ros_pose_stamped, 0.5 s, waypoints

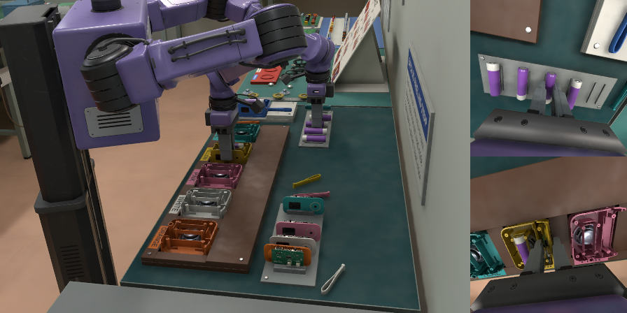R 282 28 44, 0 0 -100, -35 -94 0, 21. L 564 204 25, 0 0 -100, 35 94 0, 16. Base. Camera 171 -1154 618, 10 89 -44, 99 -14 -6
right_pose: {position: {x: 0.2821, y: 0.0285, z: 0.0440}, orientation: {x: 0.984, y: -0.176, z: 0.001, w: 0.001}}
right_gripper: {position: 0.0211}
left_pose: {position: {x: 0.5636, y: 0.2038, z: 0.0246}, orientation: {x: 0.177, y: 0.984, z: 0.002, w: 0.001}}
left_gripper: {position: 0.0159}
base: {forward: 0.0000, left: 0.0000, turn_left: 0.000}

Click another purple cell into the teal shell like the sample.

right_pose: {position: {x: 0.2928, y: 0.0073, z: 0.0782}, orientation: {x: 0.984, y: -0.177, z: 0.001, w: 0.001}}
left_pose: {position: {x: 0.5494, y: 0.2033, z: 0.0707}, orientation: {x: 0.175, y: 0.985, z: 0.000, w: 0.001}}
left_gripper: {position: 0.0000}
